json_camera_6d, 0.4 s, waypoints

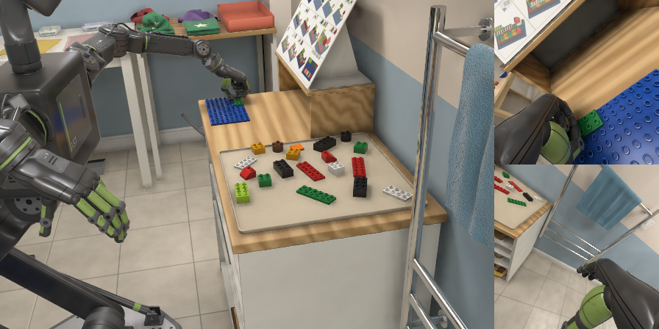R -244 95 791, 7 88 47, 100 -5 -4, 96, tips 15 -12 123, 21 106 124, 4 106 125, -13 107 122, -28 104 102. L -33 -226 1866, 10 88 47, -98 16 -9, 0, tips 18 -42 102, 20 -54 103, 6 -44 72, -10 -40 64, -21 -39 57. Base. Camera 679, -6 -88 -47
{"right": {"position": [-0.244, 0.095, 0.791], "rotation": [0.013, -0.470, 0.882, 0.998, -0.052, -0.042], "gripper": 0.096, "thumb": [0.015, -0.012, 0.123], "index": [0.021, 0.106, 0.124], "middle": [0.004, 0.106, 0.125], "ring": [-0.013, 0.107, 0.122], "little": [-0.028, 0.104, 0.102]}, "left": {"position": [-0.033, -0.226, 1.866], "rotation": [0.156, 0.448, -0.880, -0.983, 0.158, -0.094], "gripper": 0.000, "thumb": [0.018, -0.042, 0.102], "index": [0.020, -0.054, 0.103], "middle": [0.006, -0.044, 0.072], "ring": [-0.010, -0.040, 0.064], "little": [-0.021, -0.039, 0.057]}, "base": [0.000, 0.000, 0.000]}

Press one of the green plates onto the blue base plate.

{"right": {"position": [-0.243, 0.092, 0.793], "rotation": [0.013, -0.468, 0.884, 0.998, -0.050, -0.041], "gripper": 0.096, "thumb": [0.015, -0.012, 0.123], "index": [0.021, 0.106, 0.124], "middle": [0.004, 0.106, 0.125], "ring": [-0.013, 0.107, 0.122], "little": [-0.028, 0.104, 0.102]}, "left": {"position": [-0.034, -0.238, 1.859], "rotation": [0.148, 0.451, -0.880, -0.987, 0.129, -0.100], "gripper": 0.000, "thumb": [0.017, -0.037, 0.106], "index": [0.018, -0.057, 0.108], "middle": [0.006, -0.044, 0.074], "ring": [-0.010, -0.041, 0.065], "little": [-0.021, -0.039, 0.059]}, "base": [0.000, 0.000, 0.000]}
